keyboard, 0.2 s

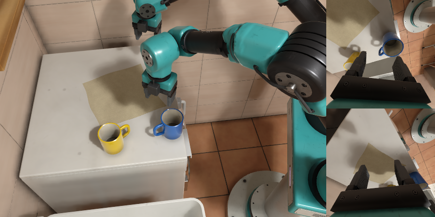R -75 714 865, -1 100 0, 93 2 -37, 65. L -28 720 581, -1 100 0, 90 1 -44, 67. Camera 898, -2 80 59, 100 3 0

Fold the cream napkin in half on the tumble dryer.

R> a15 f4 w4 q8 L> a1 f2 w20 q8 x4
